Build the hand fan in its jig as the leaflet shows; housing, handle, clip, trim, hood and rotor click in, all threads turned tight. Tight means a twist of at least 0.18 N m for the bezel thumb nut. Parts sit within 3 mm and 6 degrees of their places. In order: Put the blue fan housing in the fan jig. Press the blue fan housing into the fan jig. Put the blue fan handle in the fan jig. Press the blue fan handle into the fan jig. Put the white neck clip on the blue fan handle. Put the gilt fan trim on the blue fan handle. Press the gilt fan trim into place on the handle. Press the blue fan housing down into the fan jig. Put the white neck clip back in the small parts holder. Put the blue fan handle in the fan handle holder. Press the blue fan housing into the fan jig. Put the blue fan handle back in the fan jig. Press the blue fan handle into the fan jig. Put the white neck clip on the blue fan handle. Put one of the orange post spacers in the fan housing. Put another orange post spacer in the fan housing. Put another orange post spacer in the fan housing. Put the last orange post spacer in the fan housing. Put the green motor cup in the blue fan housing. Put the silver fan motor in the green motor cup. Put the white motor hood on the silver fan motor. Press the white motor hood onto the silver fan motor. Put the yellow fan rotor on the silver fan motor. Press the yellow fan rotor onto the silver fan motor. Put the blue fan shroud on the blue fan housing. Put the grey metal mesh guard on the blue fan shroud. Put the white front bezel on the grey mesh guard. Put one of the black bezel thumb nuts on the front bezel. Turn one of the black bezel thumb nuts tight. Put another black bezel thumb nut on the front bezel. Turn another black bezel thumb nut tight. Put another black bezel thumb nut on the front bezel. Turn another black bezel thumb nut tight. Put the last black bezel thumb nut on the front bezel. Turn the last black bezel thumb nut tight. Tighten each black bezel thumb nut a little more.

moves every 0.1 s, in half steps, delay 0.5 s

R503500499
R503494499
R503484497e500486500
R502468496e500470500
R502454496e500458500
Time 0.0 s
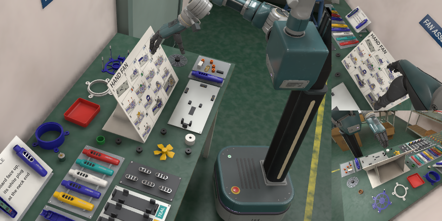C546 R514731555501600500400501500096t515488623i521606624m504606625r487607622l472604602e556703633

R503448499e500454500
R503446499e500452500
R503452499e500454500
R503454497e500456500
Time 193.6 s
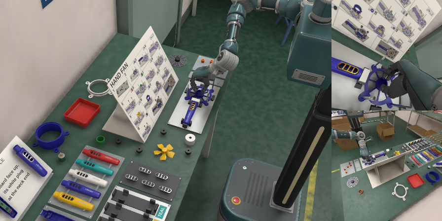C546 R554793568505600498415505553017t515531624i524563625m506563626r490540566l479539560e599713628

R496410524502526501500e503454514
R495424533503532499500e505464513
R493436536503536499500e503470508
R492444536502536501500
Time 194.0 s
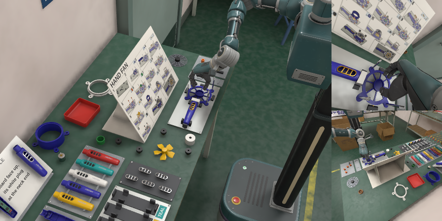C546 R554786568505600497416505554039t515520624i524574625m506574626r490540566l479539560e599711630

R492448536502536501500
R494456534503534499500
R495478528503528499500
R496500520502522501500
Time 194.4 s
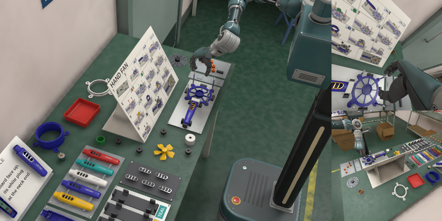C546 R553769574504600498427504569050t515515624i524579625m506579626r490540566l479539560e599702632

R500514511
R501514503500504500500
R501510498
hold
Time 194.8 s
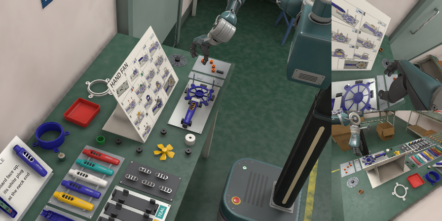C546 R551759582503600498447503585050t515515624i524579625m506579626r490540566l479539560e600697634

hold
hold
B498503500
B493512500
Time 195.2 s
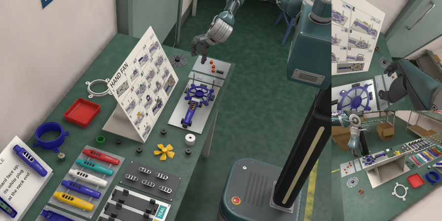C546 R551761584503600498453503588050t515515624i524579625m506579626r490540566l479539560e601699634

B486525500
B479538500
B474548500
B471554500
B470556500
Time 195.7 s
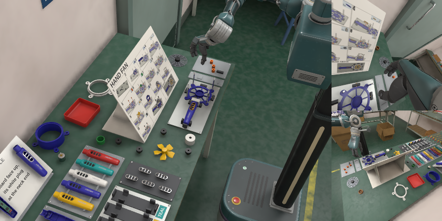C546 R551762584503600498453503588050t515515624i524579625m506579626r490540566l479539560e601699633

B470553500
B474547500
B479537500
B486526500
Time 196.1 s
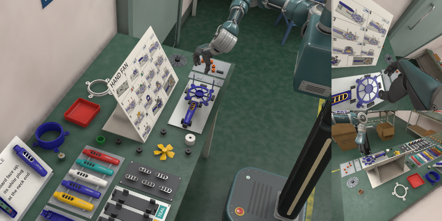C546 R554761565503600498453503588050t515515624i524579625m506579626r490540566l479539560e602699617

B493513500
hold
hold
hold
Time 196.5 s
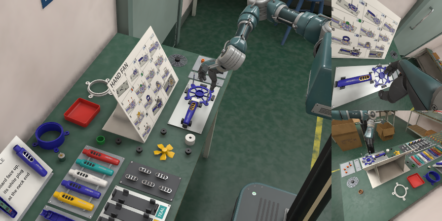C546 R557761541503600498453503588050t515515624i524579625m506579626r490540566l479539560e606699593

hold
hold
hold
hold
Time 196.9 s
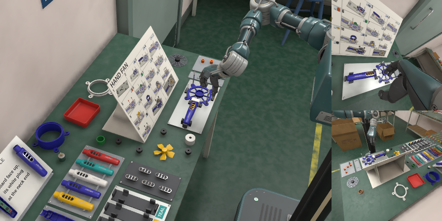C546 R557762535503600498453503588050t515515624i524579625m506579626r490540566l479539560e608699584

hold
R501510509500510500500
R498520521502520501500
R498530532502530501500e502506501
